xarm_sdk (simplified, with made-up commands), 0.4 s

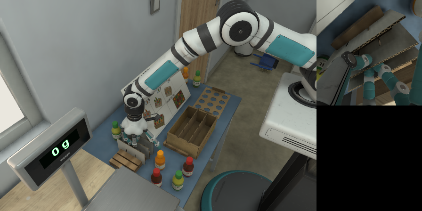R 597 344 84, 0 8 -100, 2 100 8, 0, tips 0 -6 145, 103 -34 137, 6 7 148, -5 7 147, -103 -33 137. Base. Camera 201 803 870, 38 -62 -69, -85 -53 1
arm.set_servo_cartesian([596.9, 343.5, 83.6, 175.3, 0.1, 178.7])
arm.set_gripper_position(0)
arm.move_thumb(0.0, -6.0, 145.0)
arm.move_index(103.1, -33.5, 136.9)
arm.move_middle(5.8, 6.9, 147.7)
arm.move_ring(-5.4, 6.7, 147.0)
arm.move_little(-103.0, -33.5, 137.3)
base.move(0.0, 0.0, 0.0)

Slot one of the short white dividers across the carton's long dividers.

arm.set_servo_cartesian([597.1, 342.8, 94.2, 175.3, 0.0, 178.7])
arm.set_gripper_position(64)
arm.move_thumb(0.0, 13.5, 131.1)
arm.move_index(92.7, -30.4, 143.0)
arm.move_middle(-7.2, -10.1, 132.7)
arm.move_ring(8.7, -12.3, 131.1)
arm.move_little(-92.2, -30.2, 143.8)
base.move(0.2, 0.0, 0.0)
